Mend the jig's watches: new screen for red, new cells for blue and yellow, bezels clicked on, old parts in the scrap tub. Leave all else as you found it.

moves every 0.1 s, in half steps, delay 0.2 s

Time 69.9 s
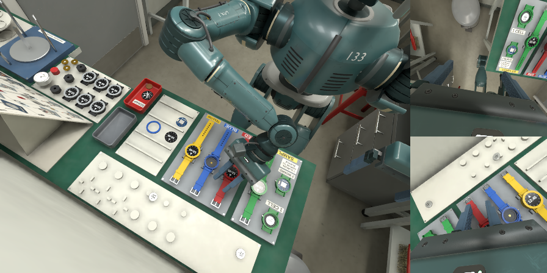C562 R523646284450578463439498579031e494578347 L606616283501600500414501550110e677584278

R536506393514482483500
R533510403514484483500
R528522416513484485500
R520534437511486487500
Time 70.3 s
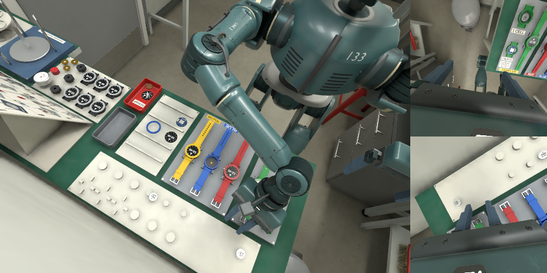C562 R531646259464588467429498570031e507584336 L606616283501600500414501550110e677584278

R514538461509490489500
R506536482507492493500
R503526494
R500516498500498498500
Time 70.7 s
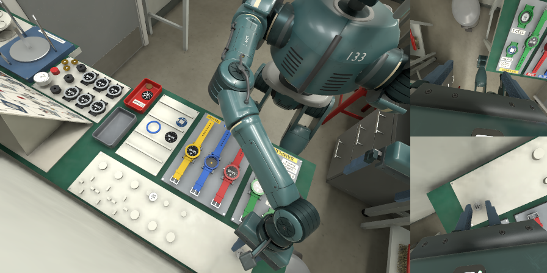C562 R536652244477593473422499563031e522593329 L606616283501600500414501550110e677584278

hold
hold
hold
R500506500
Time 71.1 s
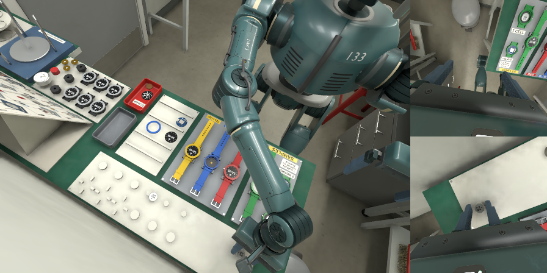C562 R536655243479594473421500561031e523596329 L606616283501600500414501550110e677584278

R502512500
R502514500
R500510500
hold
